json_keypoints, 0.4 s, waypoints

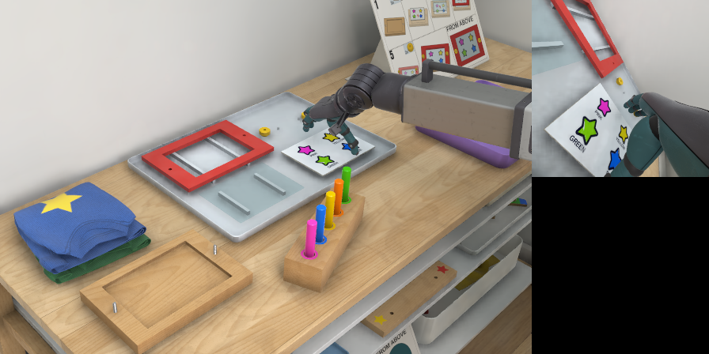R 823 16 49, 2 -35 -94, 100 3 1, 93, tips 15 -20 117, 21 114 113, 4 115 117, -13 116 113, -29 111 92. Base. Camera -2 1056 842, 58 -59 -56, -70 -71 3
{"arm": {"points": [820.8, 58.4, 161.1, 766.2, 15.0, 48.3, 879.3, 17.9, 49.2], "thumb": [14.9, -19.6, 116.8], "index": [21.5, 113.9, 113.4], "middle": [4.2, 115.3, 116.9], "ring": [-12.8, 115.5, 113.3], "little": [-28.6, 110.9, 91.6]}, "base": [0.0, 0.0, 0.000]}

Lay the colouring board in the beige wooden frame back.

{"arm": {"points": [835.2, 51.7, 151.0, 775.8, 5.4, 41.8, 888.9, 4.0, 39.4], "thumb": [14.9, -19.9, 116.7], "index": [21.7, 113.6, 112.5], "middle": [4.2, 115.5, 116.9], "ring": [-12.8, 115.4, 113.3], "little": [-28.5, 111.4, 91.3]}}
